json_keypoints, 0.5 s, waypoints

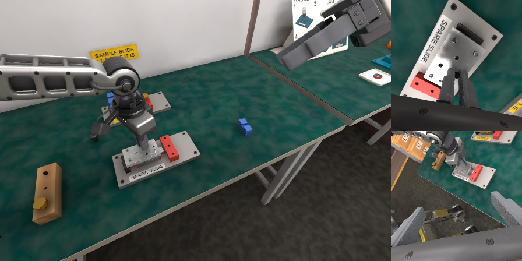R 387 -179 1152, 6 74 -67, 84 -40 -36, 110. L 460 108 884, 0 0 -100, 76 65 0, 9. Base. Camera 120 -8 1284, 68 -7 -73, -10 -100 0
{"right": {"points": [379.5, -267.8, 1232.8, 331.7, -153.2, 1176.0, 441.3, -204.7, 1128.8]}, "left": {"points": [460.4, 108.0, 1004.0, 471.3, 117.3, 884.0, 449.4, 98.6, 884.0]}, "base": [0.0, 0.0, 0.000]}

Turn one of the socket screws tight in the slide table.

{"right": {"points": [379.6, -267.7, 1232.5, 331.8, -153.2, 1175.8, 441.4, -204.6, 1128.5]}, "left": {"points": [460.3, 108.0, 1003.1, 477.0, 122.1, 883.1, 443.7, 93.8, 883.1]}, "base": [-0.2, 0.0, 0.000]}
